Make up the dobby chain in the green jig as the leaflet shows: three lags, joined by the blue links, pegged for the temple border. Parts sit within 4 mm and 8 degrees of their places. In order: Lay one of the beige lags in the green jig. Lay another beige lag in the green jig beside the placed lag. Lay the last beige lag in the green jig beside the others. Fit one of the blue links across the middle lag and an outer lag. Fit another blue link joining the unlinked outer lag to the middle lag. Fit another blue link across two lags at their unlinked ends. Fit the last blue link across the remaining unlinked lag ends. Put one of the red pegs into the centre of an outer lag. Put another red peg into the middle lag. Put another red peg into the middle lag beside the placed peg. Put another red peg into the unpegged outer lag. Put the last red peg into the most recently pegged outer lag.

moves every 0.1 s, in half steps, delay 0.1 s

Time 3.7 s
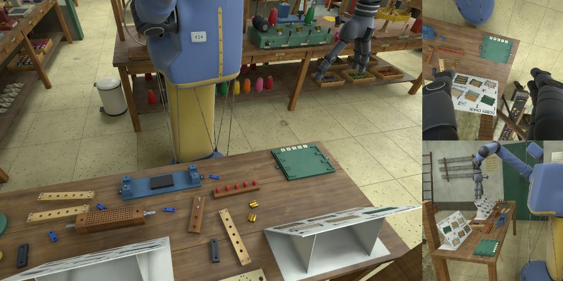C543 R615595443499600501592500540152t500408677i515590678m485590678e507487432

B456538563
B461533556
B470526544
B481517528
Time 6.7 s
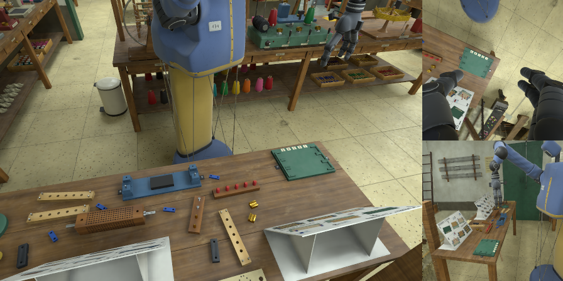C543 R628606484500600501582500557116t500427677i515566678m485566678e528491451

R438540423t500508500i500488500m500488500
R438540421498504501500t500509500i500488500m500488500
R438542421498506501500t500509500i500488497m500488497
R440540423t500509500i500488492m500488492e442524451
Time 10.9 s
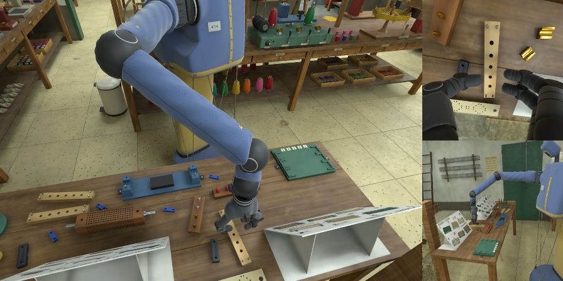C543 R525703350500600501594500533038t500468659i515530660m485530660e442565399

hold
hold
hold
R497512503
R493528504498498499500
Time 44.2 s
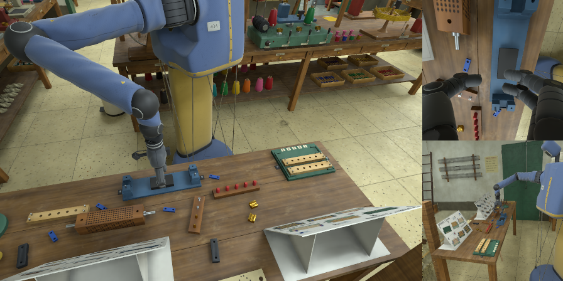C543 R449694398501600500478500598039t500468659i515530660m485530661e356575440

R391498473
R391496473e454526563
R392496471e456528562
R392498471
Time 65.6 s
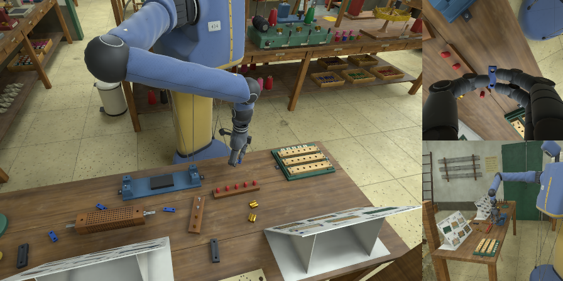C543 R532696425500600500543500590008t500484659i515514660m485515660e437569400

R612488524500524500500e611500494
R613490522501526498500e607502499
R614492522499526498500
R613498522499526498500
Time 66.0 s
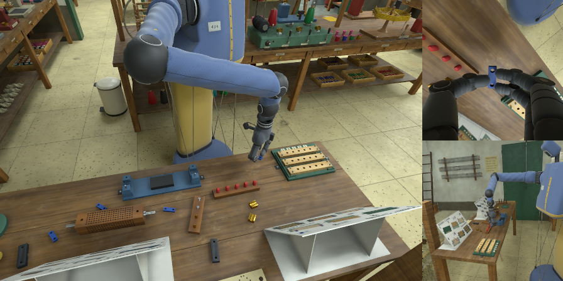C543 R556693429499600500559500581008t500484659i515514660m485515660e462568398

R613498522501526498500
R611496521501526498500e611488521
R613496522499526498500e615472527
R613496522498524499500e606488528
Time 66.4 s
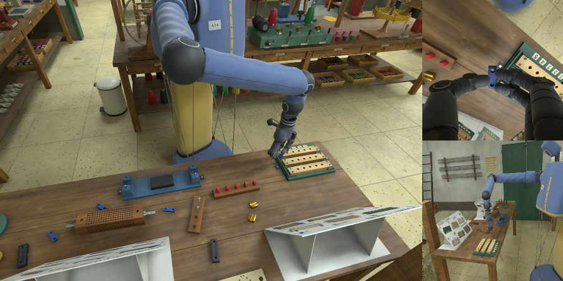C543 R580694433500600501574500567008t500484659i515514660m485515660e485569401

R613498522501526498500e599510530
R611502521501526498500
R611502519499526498500
R610508523498526499500e603508546
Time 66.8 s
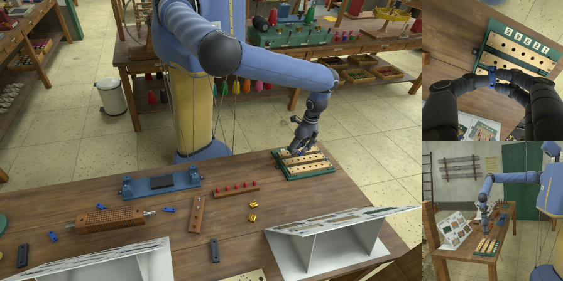C543 R604694437500600501585500552008t500484659i515514660m485515660e508568408

R610512523498526499500i500495497m500496499e605492553
R609516521499524498500e598510555
R603524519499522498500e589530552
R583534515499520498500
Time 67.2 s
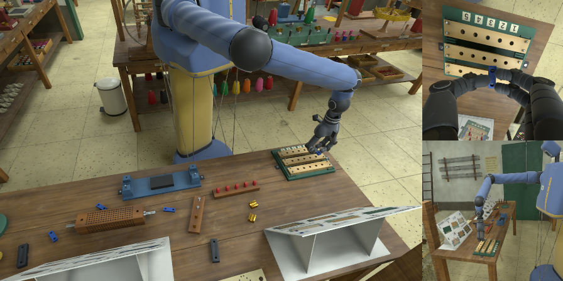C543 R628697441499600501594500535007t500484659i515513660m485514660e530569419

R564538511499516498500
R535538509
R515528505499504498500
R504514501
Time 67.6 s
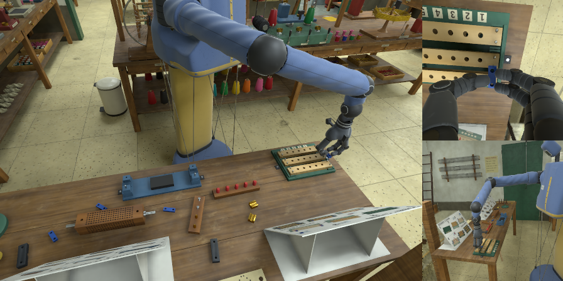C543 R642705443499600501597500524008t500484659i515513660m485514660e543577428

hold
R499498502
hold
hold
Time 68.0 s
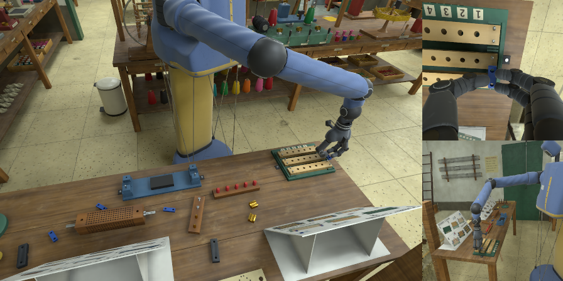C543 R642707443500600500597499524008t500483659i515513660m485514660e543578428

hold
R498498501
hold
hold
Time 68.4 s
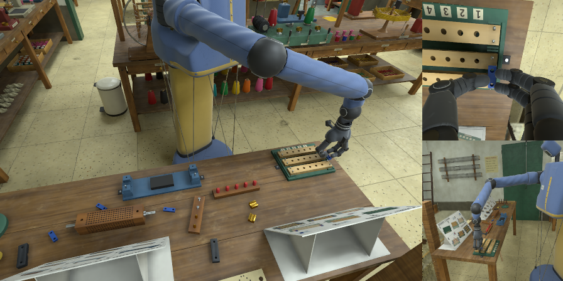C543 R642707443501600500597499524008t500483659i515514660m485514660e543578428

hold
R499502504499502502500
R499508504498506501500
R499512504
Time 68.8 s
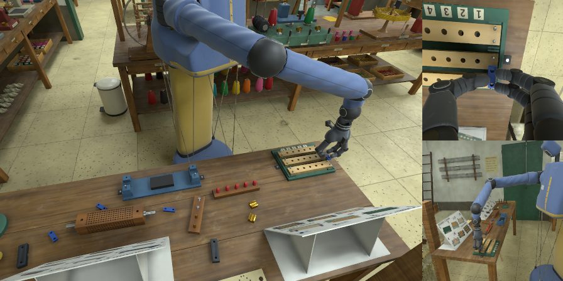C543 R642708443500600500597500523008t500483659i515514660m485514660e543579428

R499514502
R499514502
R499514502
hold
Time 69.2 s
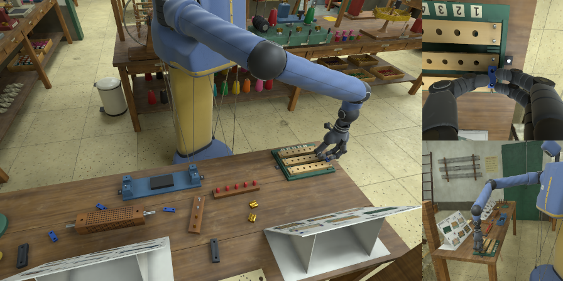C543 R642711443500600500598500521008t500483659i515514660m485514660e543581429

hold
hold
Rt500503498i500497498m500499499
Rt500501500i500499500m500499500
Rt500498500i500502500m500502500
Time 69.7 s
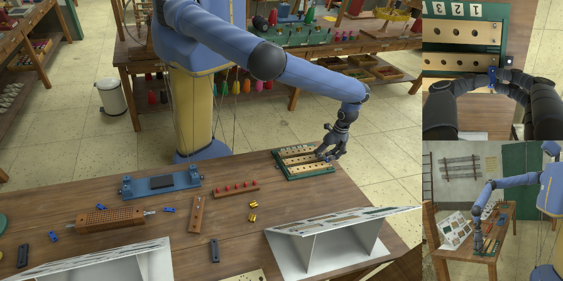C543 R642712443500600499598500521008t500483659i515514660m485514660e543582429

Rt500497500i500503500m500503500
Rt500497500i500504500m500504500
hold
Rt500500499
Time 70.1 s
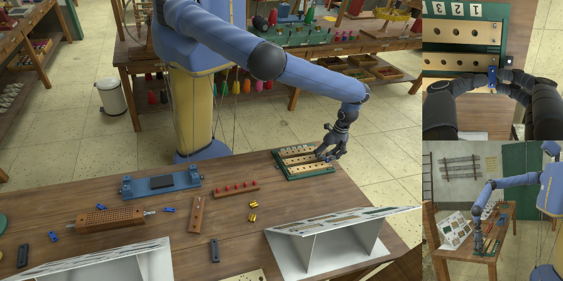C543 R642712443500600499598500521014t500480659i515517660m485517660e543582429

hold
R499486504t500499500i500502500m500502500
R499466504t500499500
R482446497500496500500
R454434486499490502500
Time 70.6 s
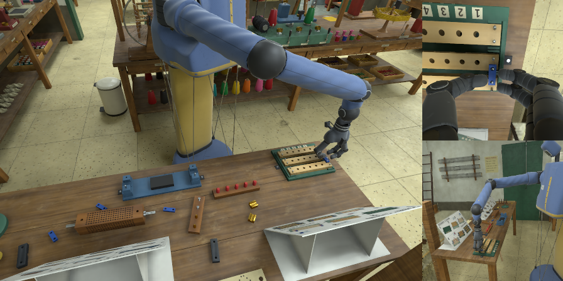C543 R641708443500600499598500522017t500480659i515519660m485519661e543580428

R426438475499486502500e438450456
R407454468502482501500e420450448
R396470464502480501500
R394478463501478502500
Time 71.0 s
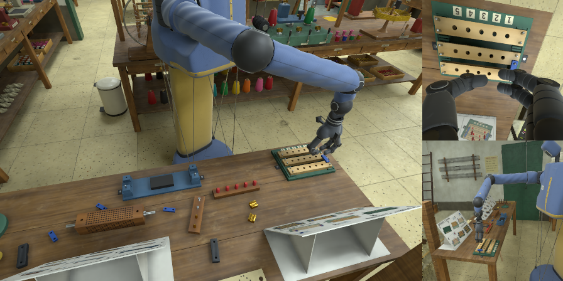C543 R625696437501600499595500532018t500479659i515520660m485520661e529570419

R393488465501478502500
R396488464501478502500e409478462
R394490463501478502500e408478466
R394492463499478502500e405482469
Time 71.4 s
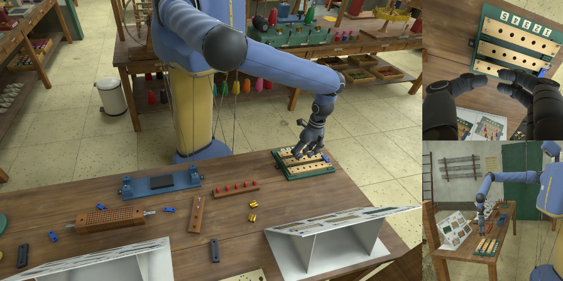C543 R603694429500600500588500547018t500479659i515520660m485520661e509564409

R392494463499480502500e399490469
R393498465501480502500e399494473
R394498463501478502500e400490478
R392500465499478502500e396488483
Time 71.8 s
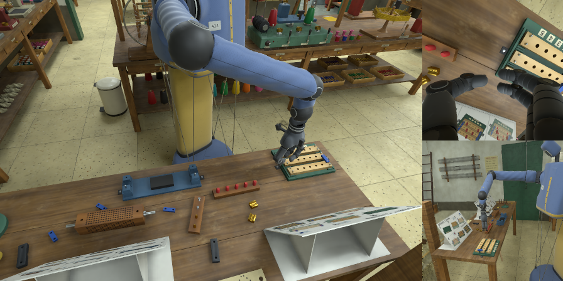C543 R580694421500600500580500560018t500479659i515520660m485520661e487560402

R394496463499478502500e397488487
R393498465499478502500e394494491
R394496463499480502500e393492495
R394498463499480502500e394494499
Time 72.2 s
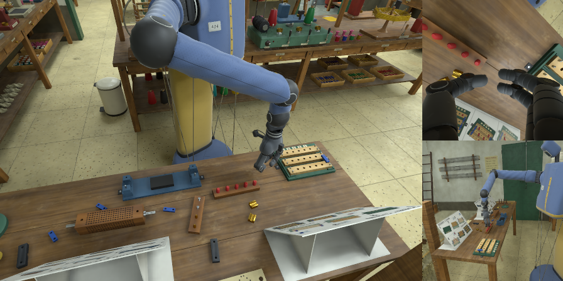C543 R557694413500600499569500573018t500479659i515520660m485520661e465558400

R394498463501478502500e393494503
R396496464499478502500e393496507
R393498465499480502500e392504511
R393498465499480502500e383530514
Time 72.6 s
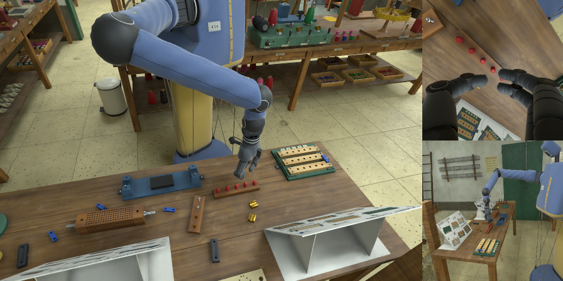C543 R534694405500600500556500583018t500479659i515520660m485520661e442556400

R392498463499478502500e385534519
R392500463499478502500e390522525
R394498463499480502500e401510528
R396500464499480502500e405508532
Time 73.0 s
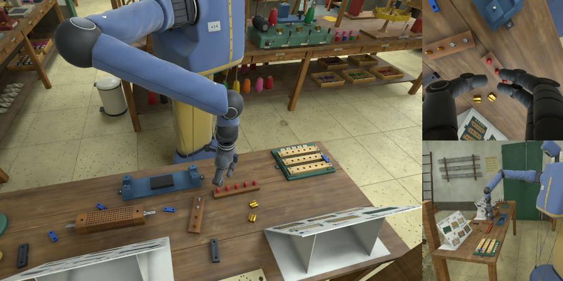C543 R511694397500600500543500590018t500479659i515520660m485520661e417560405

R396502464500478500500e408510535
R395506466499478502500e405528538
R396508464498480501500e408540541
R393514465499480502500e414532543
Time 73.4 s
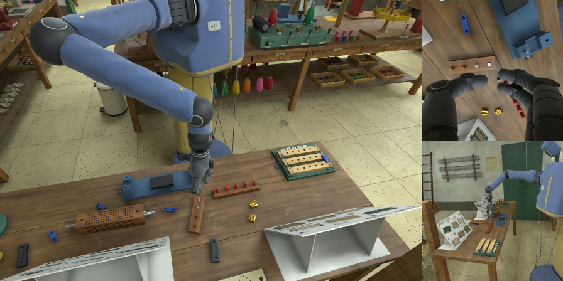C543 R489695388500600500527500596018t500479659i515520660m485520661e396563412

R396518464499480502500
R400528465499480502500
R416536472498482501500
R436542478498486499500e461532524
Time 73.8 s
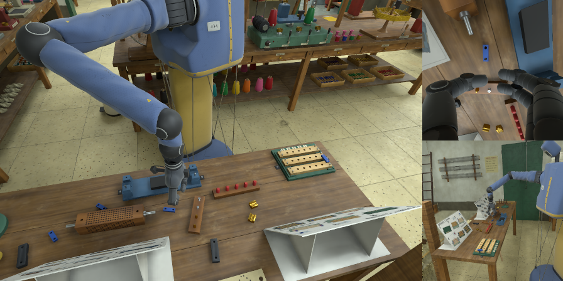C543 R467701381500600501513499599018t500479659i515520660m485520661e380569421

R458542487498492499500e479530514
R478534495
R492522500
R499506502499500502500
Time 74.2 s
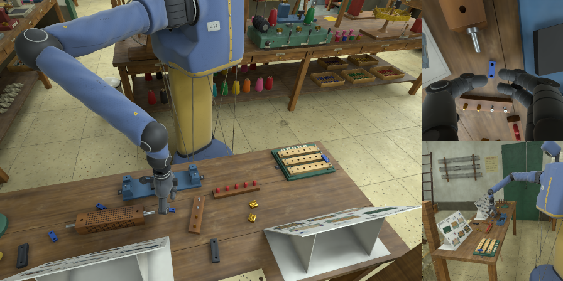C543 R459709378501600500508500600018t500479659i515520660m485520661e374574424

R501498502
hold
hold
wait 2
R503496503
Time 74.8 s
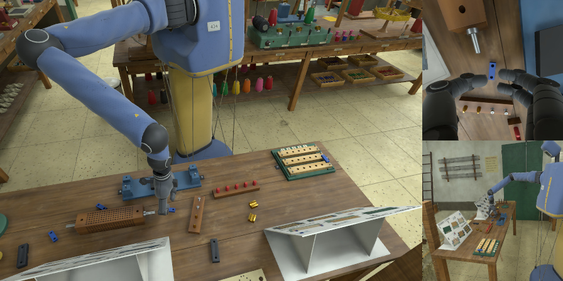C543 R459710378500600500508500600018t500479659i515520660m485520661e375574424

hold
hold
hold
R499510502
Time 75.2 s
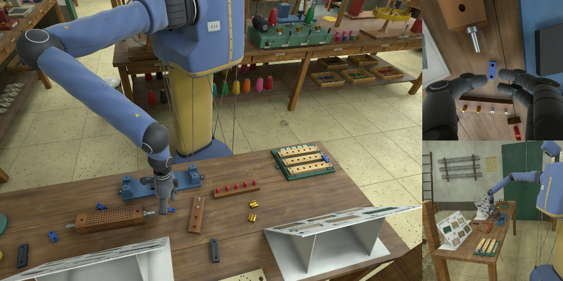C543 R460710378500600500508500600018t500479659i515520660m485520661e375574424

R501526502498502499500
R501538502498504499500
R501538502
R499530502
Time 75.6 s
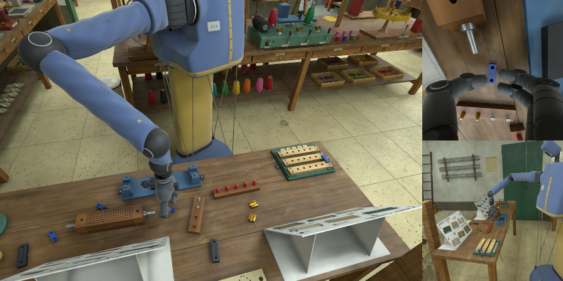C543 R460716378500600500509500600018t500479659i515520660m485520661e377576423

R499518502
R501508502
hold
hold
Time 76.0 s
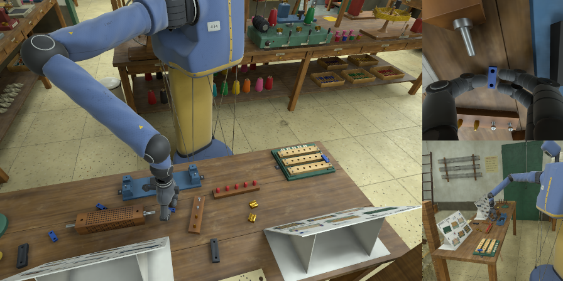C543 R460721378500600500509500600018t500479659i515520660m485520661e378577422

hold
Rt500506500i500495500m500494500
hold
Ri500495500m500494500
Rt500500499i500495500m500498500
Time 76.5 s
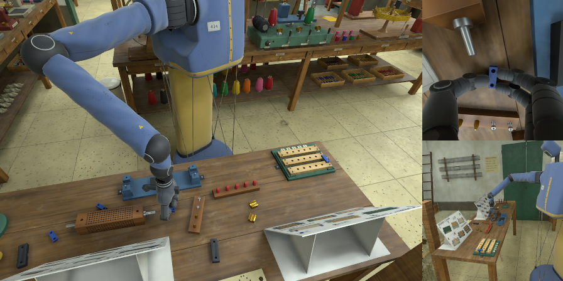C543 R460721378500600500509500600009t500484659i515516660m485516661e378577422

Ri500499499m500498498
Rt500502498i500499499m500498498
R499492502t500503498
R499480504t500504498i500498499m500497499
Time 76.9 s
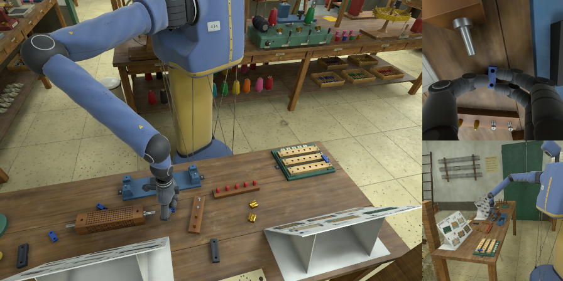C543 R460721378500600500509500600009t500483658i515514660m485514660e378577422

R499466504t500505498
R501456502i500497499m500496499
R499458502e493488502
R501466502t500505497i500496498
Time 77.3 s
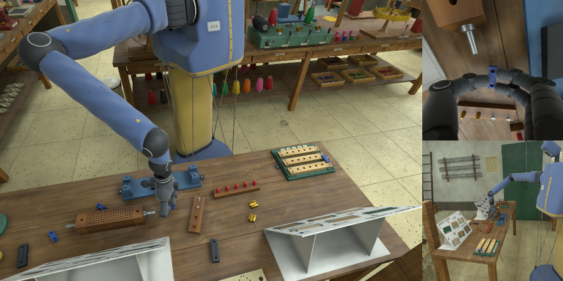C543 R460714378500600499509501600008t500483659i515515660m485515660e376576423

R501478504m500495498
hold
hold
hold
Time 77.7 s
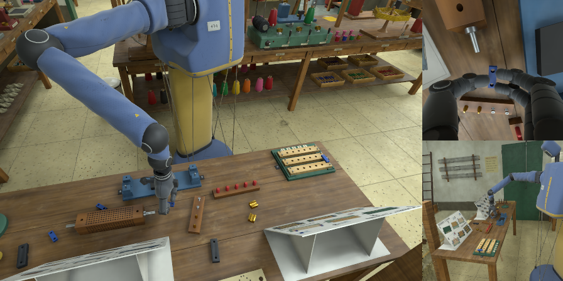C543 R460710378500600499509500600008t500483659i515515660m485514661e375575424

R507476504500502500500
R518454510500504500500
R542442521500508500500
R567444533500514500500
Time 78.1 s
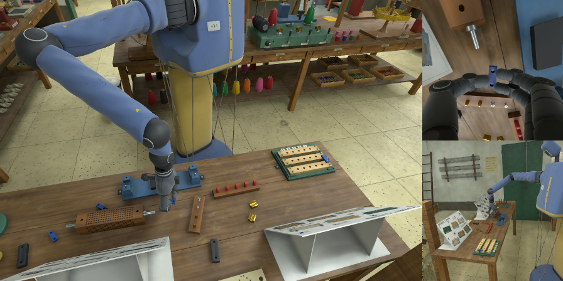C543 R462705379500600499512500599008t500483659i515515660m485514661e374574424

R590452540500518500500e554484466
R597464544502518501500e562480460
R602474548502520501500e572482457
R601482547502520501500
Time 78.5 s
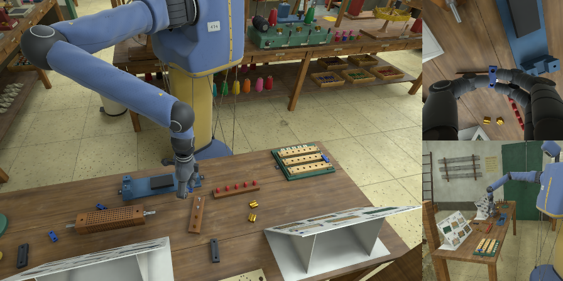C543 R481696387500600499524501597008t500483659i515515660m485514661e384570418

R602486548500520500500
R604488549501520498500
R602490550501520498500e584496465
R604492549501520498500e592494465
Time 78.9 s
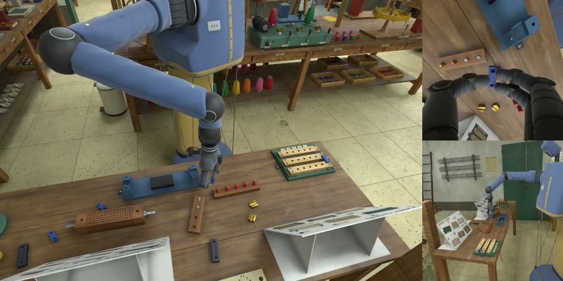C543 R502694397500600499539501592008t500483659i515515660m485514661e401568410

R605494547500520500500e598498467
R602496548502520499500e601500472
R602498548502520499500
R604494549501520498500
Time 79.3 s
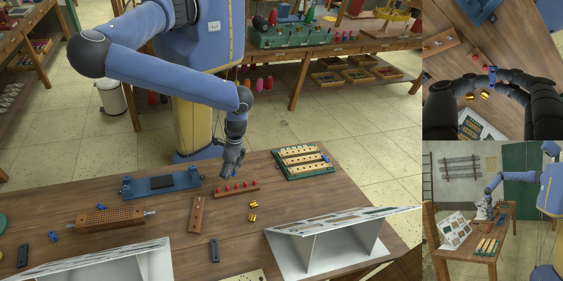C543 R524693406500600500552500585008t500483659i515515660m485514661e422567402

R604498550500520500500
R602496548501520498500e600506489
R602496548501520498500e599506492
R602496548501520498500e604508496
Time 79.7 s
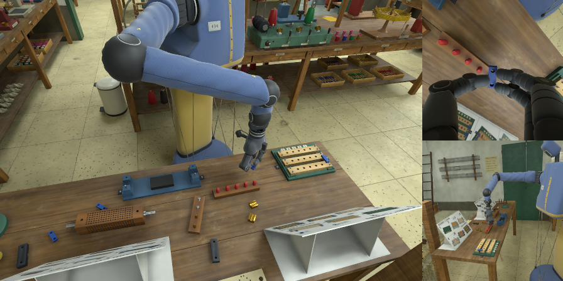C543 R546694416500600500564500576008t500483659i515515660m485514661e445568399

R602496548501520498500e604510502
R602496548501520498500
R600500549500520500500e602510508
R605492547499520498500e618478519
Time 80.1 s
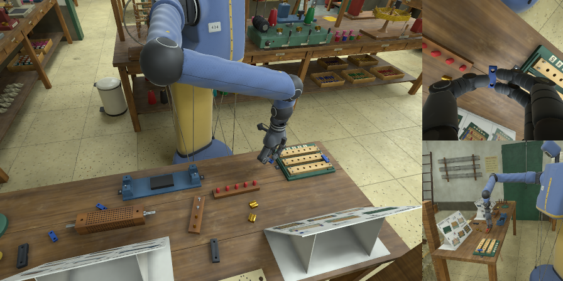C543 R568694425500600500575500566008t500483659i515515660m485514661e468570399

R604498549499520498500e616480523
R601498547500520500500e604502523
R602494548501520498500e601510527
R600504549501520498500
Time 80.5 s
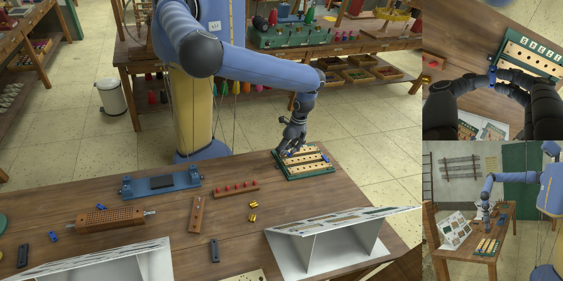C543 R590693435500600500584500554008t500483659i515515660m485514661e493566403

R601502547501520498500e600502537
R601504547501520498500e606486545
R603506546499520498500e601496547
R602510548499520498500
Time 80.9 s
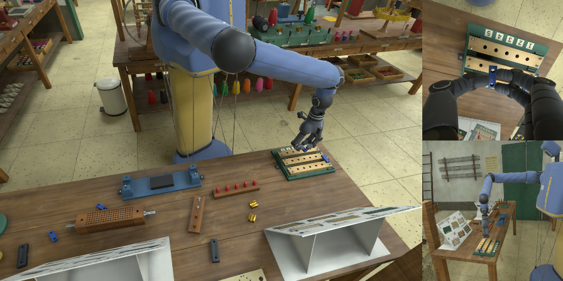C543 R612695444500600501591500541008t500483659i515515660m485514661e515566411

R597520546500520500500
R593524543500518500500
R579534537499516498500
R558536528499512498500e555534538
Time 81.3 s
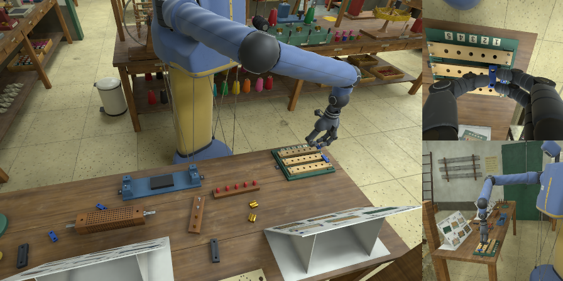C543 R632700453499600501596501527008t500483659i515515660m485514661e535572422

R532534518499506498500
R514526508499502498500
R503516503
hold
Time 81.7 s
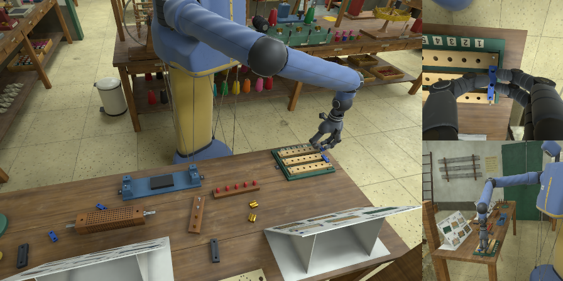C543 R639707456500600500597500523008t500483659i515515660m485514661e543578428

hold
hold
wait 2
R499498502
R498500501
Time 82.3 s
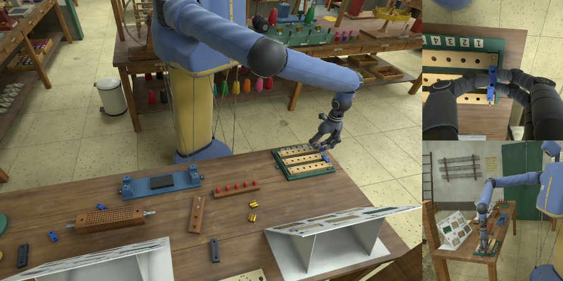C543 R639707456500600500597499523008t500483659i515515660m485514661e543578428

hold
hold
hold
R501504502498502501500
R499510502
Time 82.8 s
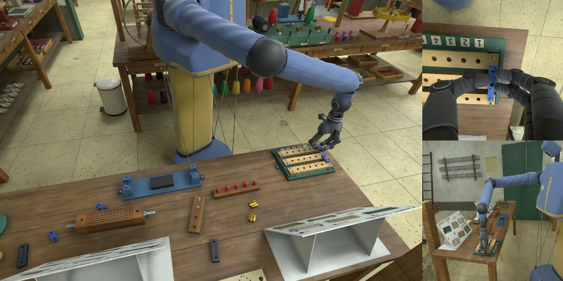C543 R639707456500600500597500523008t500483659i515515660m485514661e543578428

R499514502499502502500
R499514502
R501514502
R501510502
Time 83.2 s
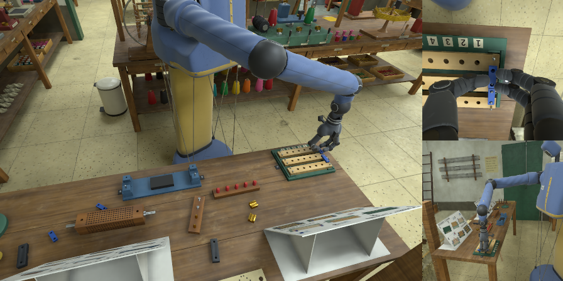C543 R638711456499600500598501522008t500483659i515515660m485514661e544580429

R499504502
hold
hold
hold
Rt500503498i500498499m500498499
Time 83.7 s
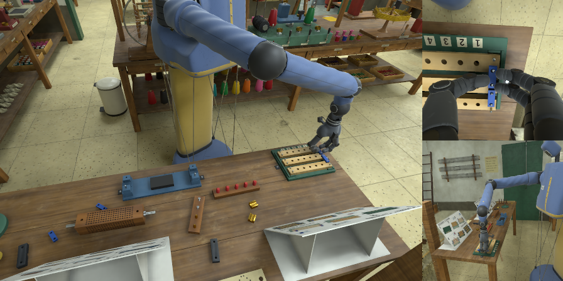C543 R638712456499600500598501522008t500483659i515515660m485514661e544582429

Rt500499500i500499500m500499500
Rt500498500i500502500m500502500
Rt500497500i500503500m500503500
Rm500504500
Ri500502500
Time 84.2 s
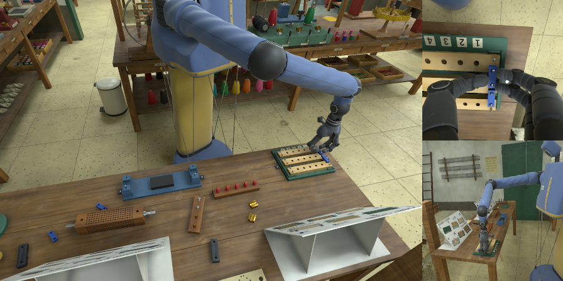C543 R638712456499600500598501522013t500481659i515516660m485516661e544582429

hold
hold
R499486502t500493500i500508500m500507499
R499464504t500489501i500511500m500511499
R482444499i500510500
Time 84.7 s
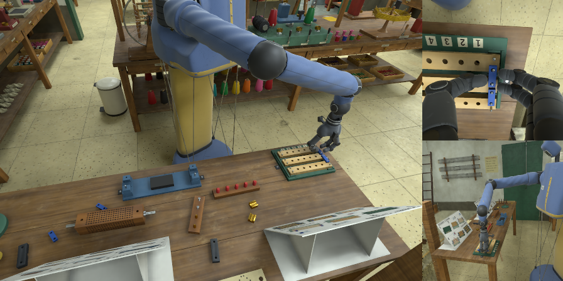C543 R638710456499600500598501522022t500477659i515521660m485521660e544581429

R452434487500498500500t500495500
R422440476e430452449
R402454472500498500500
R394470470500496500500
